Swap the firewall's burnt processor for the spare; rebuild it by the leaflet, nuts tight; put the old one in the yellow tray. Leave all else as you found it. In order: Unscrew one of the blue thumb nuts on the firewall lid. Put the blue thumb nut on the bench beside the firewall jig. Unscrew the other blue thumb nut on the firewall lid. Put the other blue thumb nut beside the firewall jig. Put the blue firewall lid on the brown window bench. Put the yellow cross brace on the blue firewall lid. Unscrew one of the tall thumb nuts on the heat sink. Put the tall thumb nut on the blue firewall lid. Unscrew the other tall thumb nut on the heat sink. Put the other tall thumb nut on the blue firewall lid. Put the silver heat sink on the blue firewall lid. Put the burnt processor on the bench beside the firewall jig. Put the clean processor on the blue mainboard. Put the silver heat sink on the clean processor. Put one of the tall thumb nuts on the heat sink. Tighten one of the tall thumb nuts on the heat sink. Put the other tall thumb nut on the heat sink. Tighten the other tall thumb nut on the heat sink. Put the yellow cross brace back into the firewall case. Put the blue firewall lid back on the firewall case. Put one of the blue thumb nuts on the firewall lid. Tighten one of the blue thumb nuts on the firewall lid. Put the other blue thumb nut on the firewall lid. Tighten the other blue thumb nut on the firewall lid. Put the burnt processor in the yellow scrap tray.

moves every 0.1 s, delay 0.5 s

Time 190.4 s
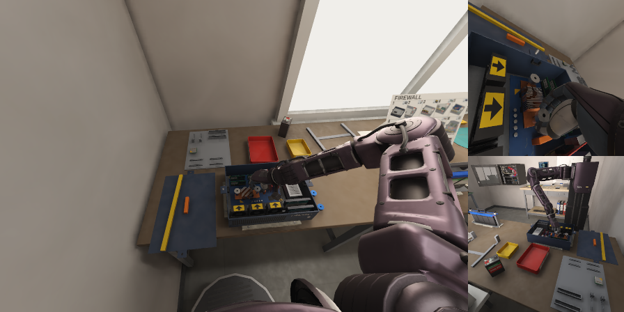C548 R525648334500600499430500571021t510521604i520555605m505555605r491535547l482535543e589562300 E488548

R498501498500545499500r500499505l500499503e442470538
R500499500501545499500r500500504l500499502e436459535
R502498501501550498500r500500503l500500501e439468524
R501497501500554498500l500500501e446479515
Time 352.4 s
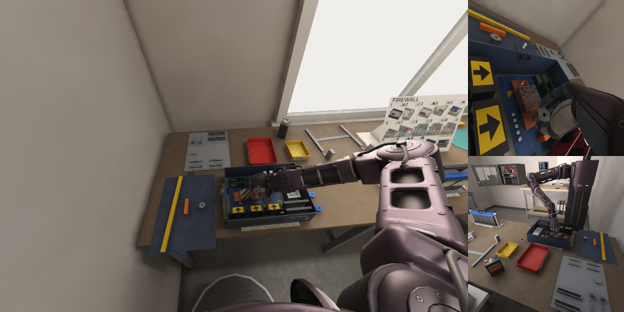C548 R525652334500600499454501589017t511524604i520555605m505554605r492534553l482533548e589569299 E488548

R498499499500526499500e457465532
R499499500500525499500e459467526
R500499500500531499500r499501499l500501499e455472521
R500499500500543499500e452477517
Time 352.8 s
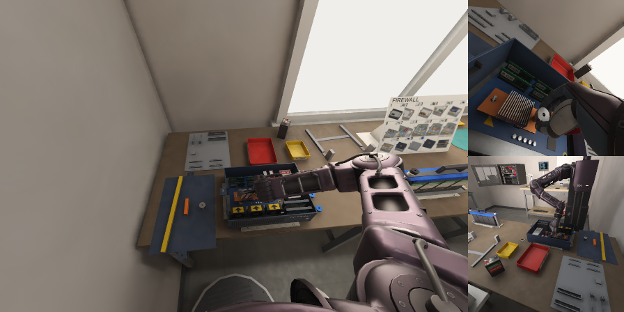C548 R525652334499600500527501596017t511524604i520554605m505554605r492533551l483533546e579577304 E488548

R500499501500553499500e454485512
R500499501500556499500r500501499l500501499e463491507
R500499501500544500500e477496503
R500499501500523500500
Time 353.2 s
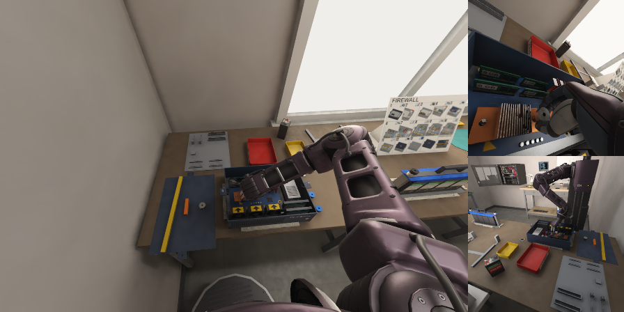C548 R525652334499600500562500578017t512524605i520555605m505554605r492534549l482533544e562565315 E488548

hold
hold
Rt504512496i499494498m500495498r500501499
R500499500500496500500t501504499i500498499m500498499r500501500
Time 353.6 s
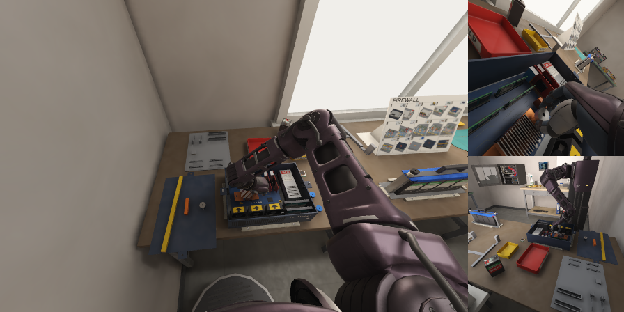C548 R526652334500600500598500519017t512524605i520554605m505553605r492535548l482535543e547561318 E488548

R500499500500477500500t500499500i500501500m500501500r500499500e499488501
R500499500500457500500t500497500i500503500m500503500r500499500
R499499499500447500500t500496500i500505500m500506500e516489499
R499500499500444500500i500505500m500506500r500500503l500500502e539504494
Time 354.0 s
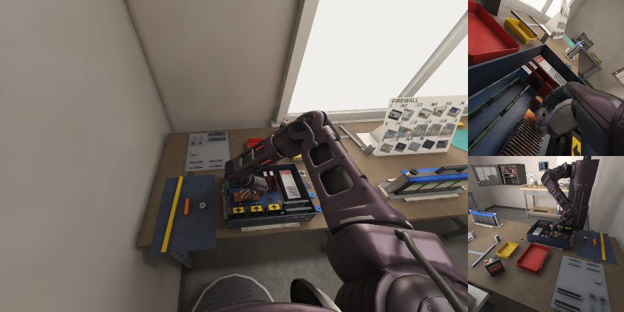C548 R525653334500600500599500512018t512523605i520554605m505554605r492535547l482535543e546562318 E488548

R499500499500444500500m500503500r500499503l500499502e555513488
R500499499500445501500t501500500i499501500r500499506l500498505e561515481
R499499498500444501500l500499503e563515474
R499499499501444501500e560513469
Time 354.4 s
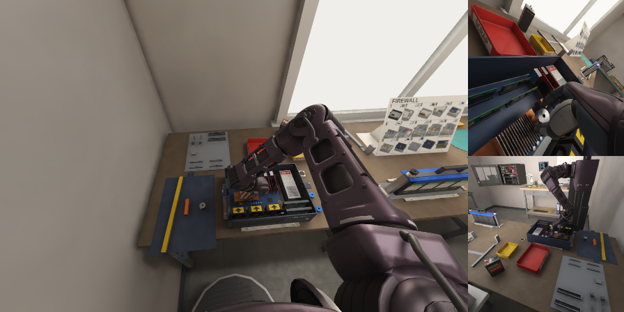C548 R526652334500600500580500560025t512520605i520557605m505557605r492535547l482535543e549557318 E488548

R500500500501443500500r500500502l500500501e553508468
R501500500500444500500l500500501e539503473
R501500500500444500500l500500501e522496484
R499499501500448501500l501500502
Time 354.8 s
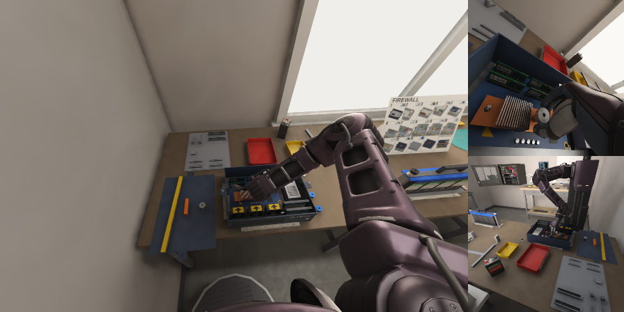C548 R525652334500600499512501599029t512518605i520560605m505560605r492533553l482533547e572562311 E488548

R498498501500467502500
R499498501500488501500
hold
hold
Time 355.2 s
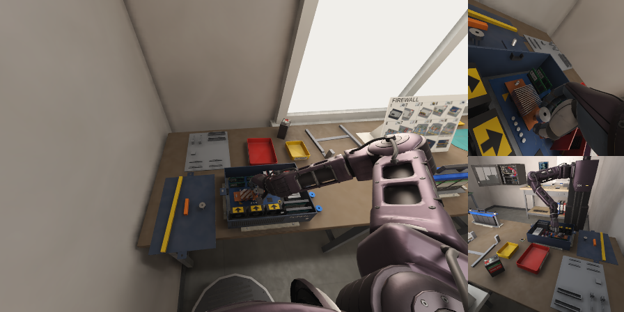C548 R525652334502600499436502577029t513518605i519559605m505560605r492533555l482533548e587563301 E488548

Rt500506500i500496500m500496500
R499500500
Rt500506499i500495500m500496500
Rt500503500i500498500m500496500
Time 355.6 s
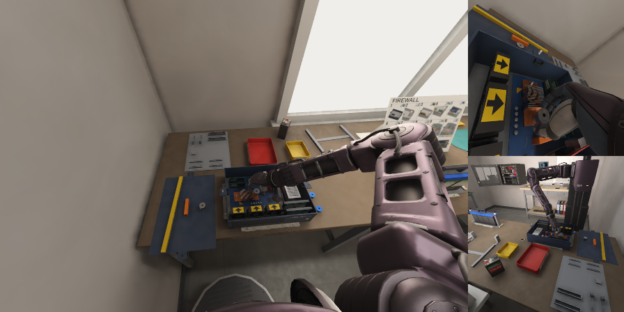C548 R525652334500600500416500554029t513518605i519560605m505560605r492533555l482533550e586559303 E488548

Rt500500499i500501500m500496500
R499500499500504500500t500503499i500498500m500499500
R498500499500523500500t501509498i500495499m500498499r500501499l500500499
R499500499500543500500t501513497i500494498m500497498r500500497l500500498
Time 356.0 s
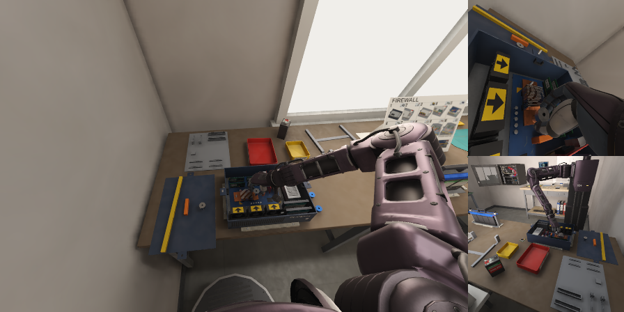C548 R525652334500600500416500555021t513523605i520556605m505556605r492533555l482533550e585559303 E488548

R500499499501554500500t503511498i500497499m500498499e506535488
R500499499501556499500t503511497i499496499m500496499r500500498l501500498
R499499500501557500500t503511497i499493498m499495498r500500498l501500498
R499499500501555500500t503512497m499494498r500500498e472522513
R498500499500544500500t503514496i499492498r500500498l500500498e468507519
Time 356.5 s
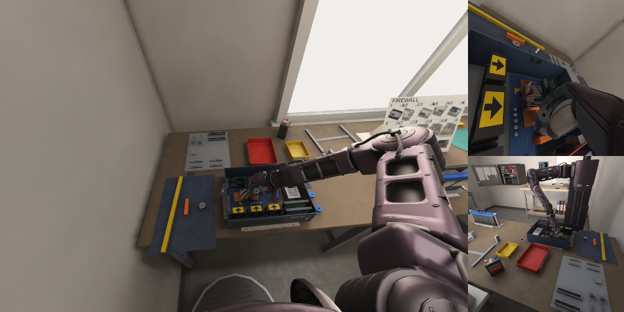C548 R525652334500600499430501571019t511522604i520554605m505555605r492534554l482533549e589566299 E488548

R497500499500532500500r500500498l500500498e462481529
R498499500500526499500r500500498e458466532
R500499501500525499500t504513496i498492498m500494498r500501498l500501498e458469526
R500499501500531499500e456473521
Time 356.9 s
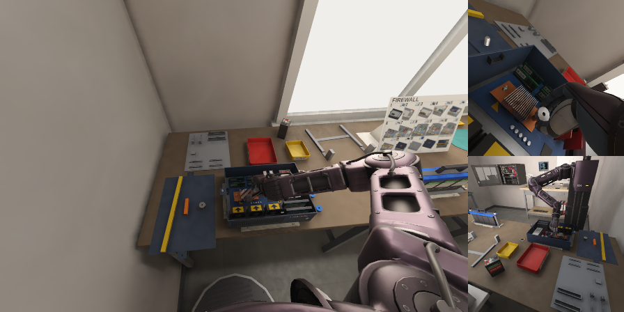C548 R525652334499600500502500600018t512524604i520555605m505555605r492533551l483533547e583577301 E488548

R500499501500543499500e452479517
R500499501500552499500e451483513
R500499501500556499500t504515496r499501499l500501499e460490508
R500499501500547499500e474497504
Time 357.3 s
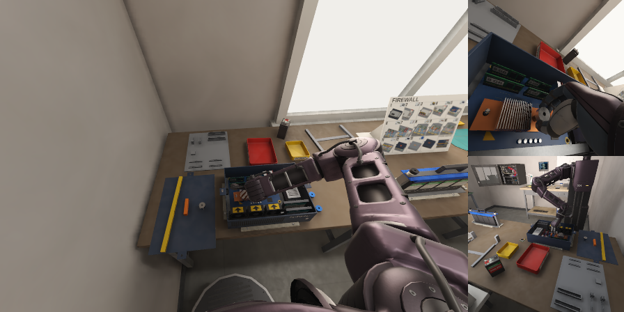C548 R525652334499600500547501588018t511525604i521555605m505555605r492533549l482533545e567567313 E488548

R500499501500526499500
hold
hold
Rt503512496i499494498m500497498r500501500
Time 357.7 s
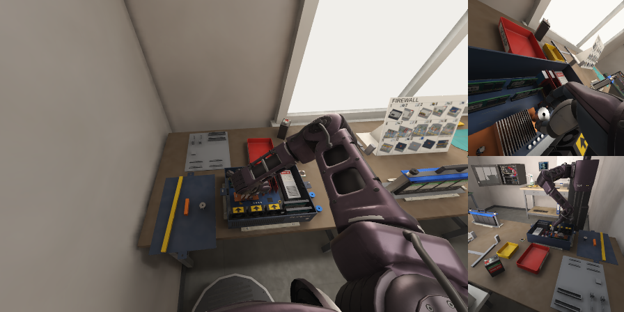C548 R525652334499600500590501544018t512524604i520555605m505554605r492534548l482534543e549561318 E488548

R500499500501496500500t501505499i500498499m500499499
R500499500501477500500t500499500i500501500m500501500r500499500e497487501
R500499501500457500500t500497500i500503500m500503500r500499500
R500499499499447500500t500496500i500504500m500504500e519492498
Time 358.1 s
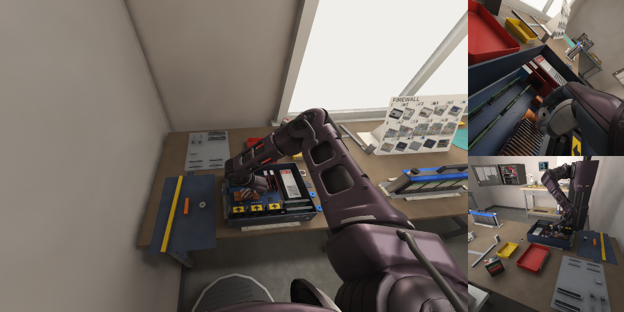C548 R525651334500600499599500513018t512524604i520555605m504554605r491535547l482535543e546560318 E488548

R500500498500445500500m500503500e540504494
R500500498500444500500r500500501l500500501e553513488
R499500498500444501500m500501501r500500503l500499503e561516481
R499499499501445501500m501501501r500501504e564515474
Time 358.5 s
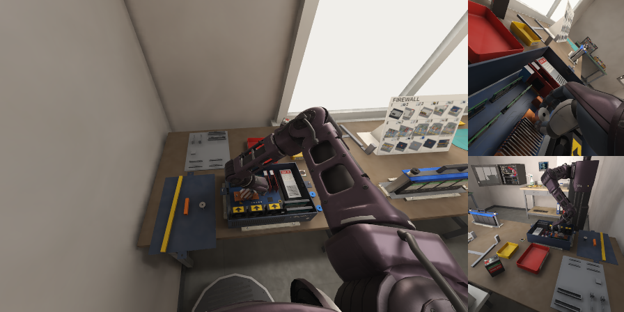C548 R525651334500600500594500534021t512521605i520556605m504555604r492535547l482535543e546556318 E488548

R499499499501444501500r500499505l500498504e560514469
R500499500501443500500r500500503l500500503e552509468
R501500500500444500500t500501500e539503473
R501500500500444500500r500500502l500500501e524496483
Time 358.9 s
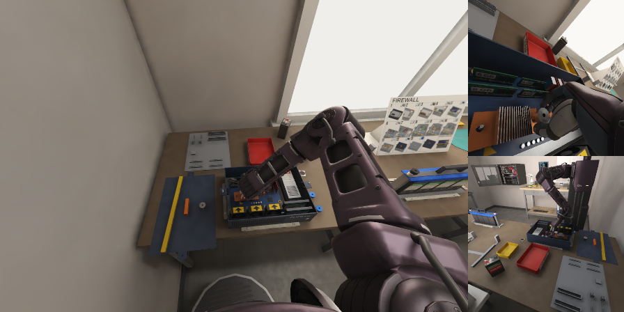C548 R525652334500600499541501591027t512519605i520559605m504558605r492535548l482535543e566561314 E488548

R500499501500448501500r500499502l500500501
R499498501500466502500r500500502
Ri501502501r500500501l501500501
Ri500501500
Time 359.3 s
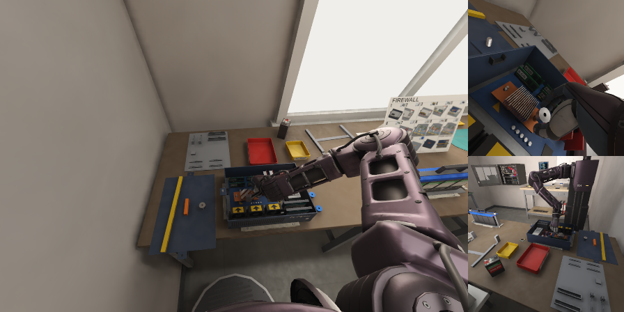C548 R525652334501600499462501592028t512518605i520559605m505559605r492534553l482534548e586564303 E488548

hold
Rt500505500i500494500m500494500l500499501
Ri500496500
Rt500505500i500495500m500494500
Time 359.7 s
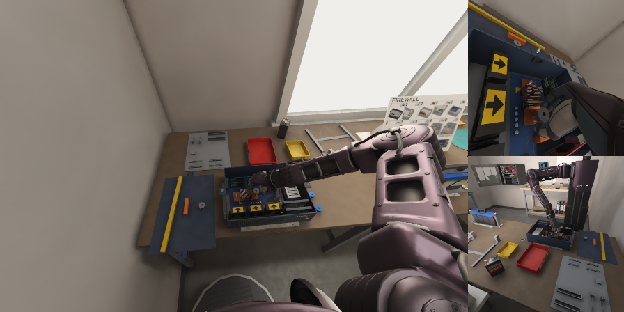C548 R525652334500600500416500554027t512519605i520559605m505559605r492534555l481534549e586558303 E488548

Rt501500500i500499500m500498499
Rt501506498i499497499m500497498
R499500499t501512496i499494498m500494497r500500498l501500498
R499500499500504500500t501515496i499492498m499492497
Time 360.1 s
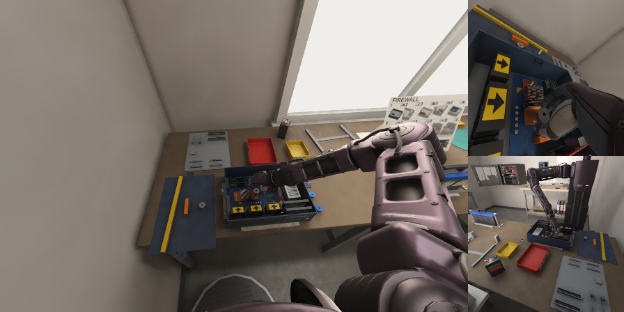C548 R525652334500600500416500555022t512522605i520557605m505557606r492534555l482533550e585558303 E488548

R498500499500523500500r500500497
R499500499500543500500t502514496l501500498
R500499499501554499500t504516496i499495499r500500498e506534488
R500499499501557499500t504515496r500500498l500500498
R499499500501556500500e479524509
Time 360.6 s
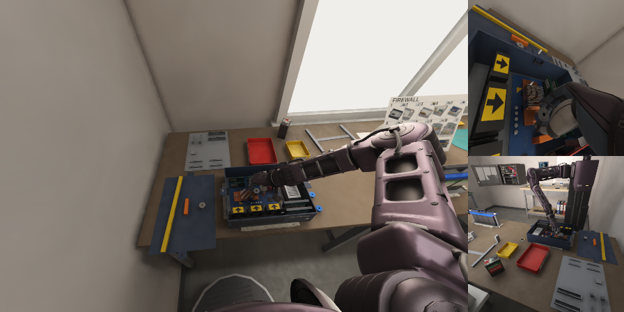C548 R525652334500600500417500555018t512524604i520555605m506555605r492534554l482533549e586559303 E488548

R499500500501554500500i499493498r500500498l500500498
R498500499500544500500e470508518
R497500499500532500500r500500498l500501498e463480529
R498500500500526499500e457464533
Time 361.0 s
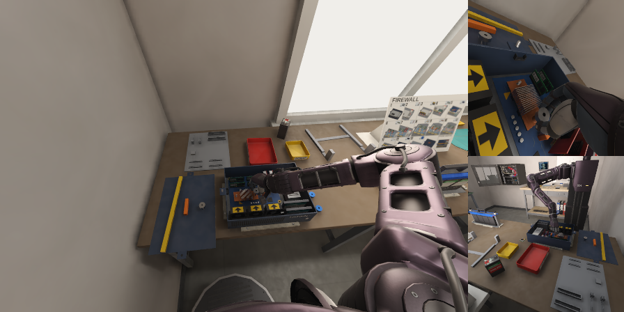C548 R525652334500600499463501593017t512524604i520555605m505554605r492534552l483533547e588572299 E488548

R500499500500525499500e459468526
R500499500500531499500r500501499l500501499e457475520
R500499501500543499500e451480517
R500499501500552499500e451484513
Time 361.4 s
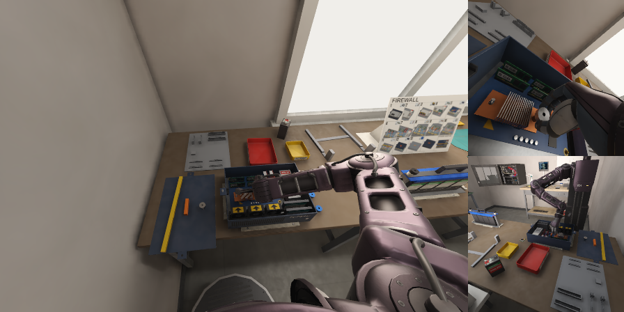C548 R525652334499600499531501595017t512524604i520555605m504554605r492534550l482533545e575574307 E488548

R500499501500556499500e460490508
R500499501500546499500r499501499l500501500e474496504
R500499500500525499500
R500499500
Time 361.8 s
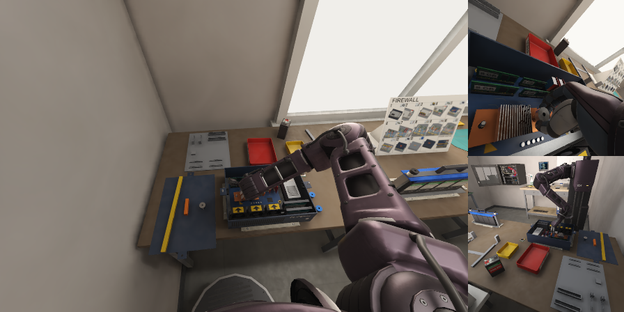C548 R525652334499600500567501574017t512524604i520555605m504554605r492534548l482534543e557563316 E488548

hold
hold
Rt502508498i499496499m500497499
R500499500501497500500t500501500i500499500m500499500
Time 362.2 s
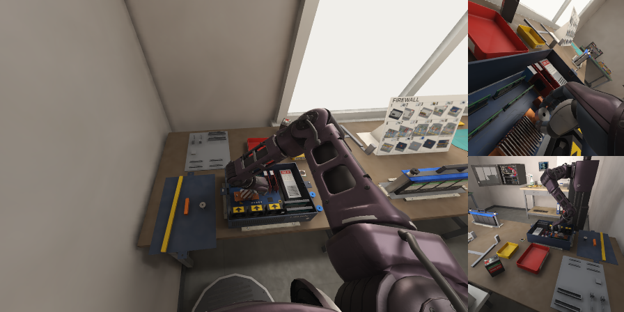C548 R526651334500600500599500516017t511524604i520555605m504554605r492535547l482535543e547560318 E488548

R500499500501478500500t500498500i500502500m500502500e498489501
R500499500500457500500t500497500i500504500m500504500
R500500499499446500500t500497500i500505500m500504500
R499500498499444500500i500503500m500503500
R499500498500445500500
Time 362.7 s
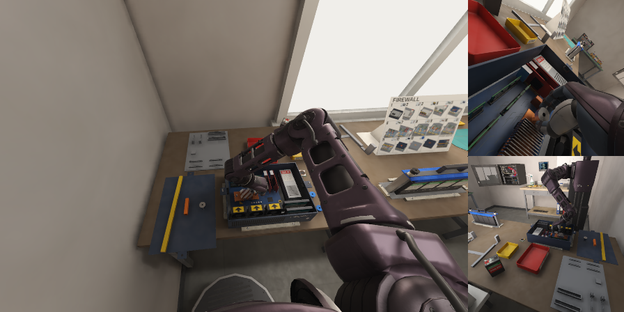C548 R525651334500600500599500513018t511523604i520555605m504554605r491535547l482535543e546560318 E488548

R499500498500445500500
R500500499500444501500m500501500r500498502l500500502
R500499499501444501500t501500500m501501500r500499505l500498504
R499499499501444501500l501498505e580534455
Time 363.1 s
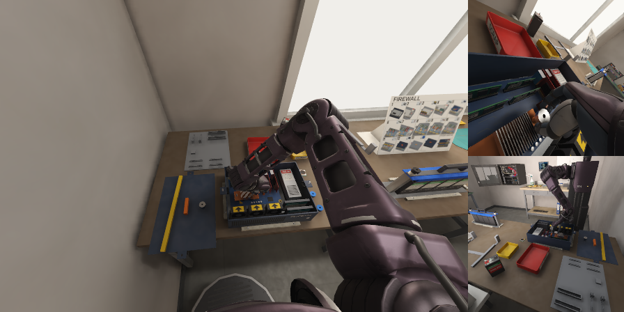C548 R526650334500600499573501568027t512519605i520559605m504558605r491535547l482535543e550553318 E488548

R499499499500445500500r500500503l500499503e568532456
R505499502501443501500r500500502e538509472
R500500502501446502500r500500502l500500501e505487498
R497498502501467502500
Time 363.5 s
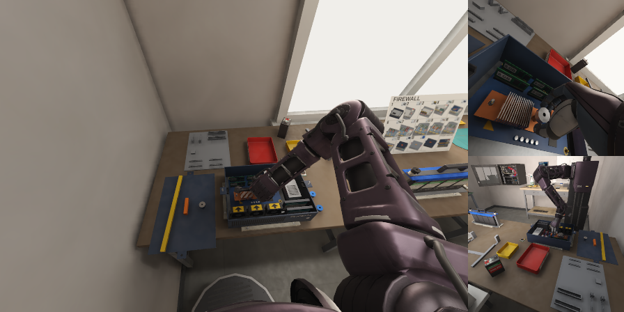C548 R525651334500600499501501600028t512519605i520560605m504559605r491534548l481535544e571555312 E488548

Rr500500502l501500501
R500500500500498500500
Rl500500501
R500499499
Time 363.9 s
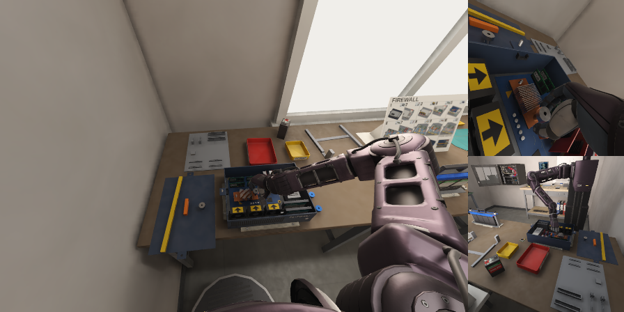C548 R525652334501600499428501570028t512519605i519559605m505560605r491534553l481534548e586561302 E488548

Rt500506500i500495500m500495500l500499501
hold
R499500499500501500500t500506500i500495500m500495500
Rt500500499i500499500m500495500
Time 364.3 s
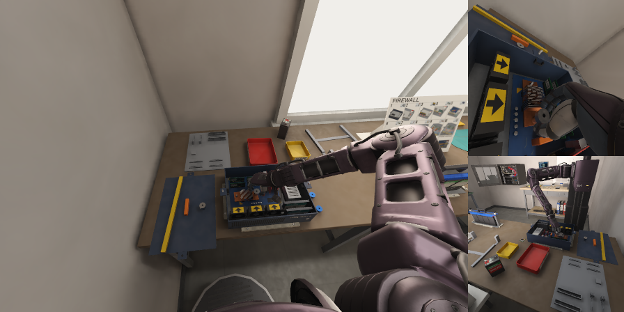C548 R525652334500600500416500554028t512519605i520559605m505560605r491534555l482533549e586559303 E488548

Rt500503499i500498499m500499499
Rt501509498i499496499m500497498l501500499
R499500499500504500500t502515496i499493498m500495497r500500497l501500498
R499500499500523500500t502517495i499492498m499493497
